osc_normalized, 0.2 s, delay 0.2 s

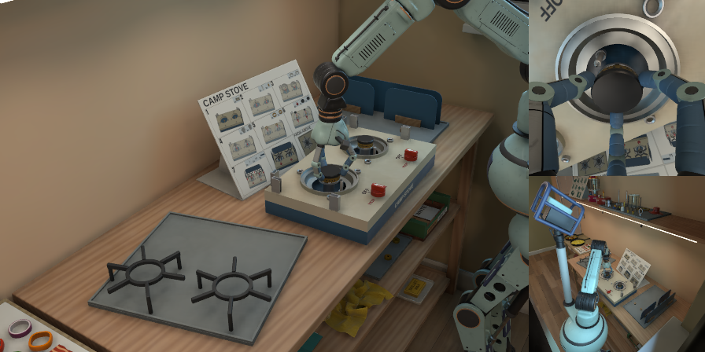R 411 396 930, 0 0 -100, 92 39 0, 55, tips 0 -35 146, 31 18 146, -30 17 146. Base. Camera -269 1634 1714, 51 -71 -49, -82 -57 -4

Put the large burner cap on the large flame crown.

[0.000, 0.000, 0.000, 0.000, 0.000, 0.000, 0.05, 0.000, -0.014, 0.002, 0.010, 0.008, 0.002, -0.013, 0.007, 0.001, 0.000, 0.000, 0.000]
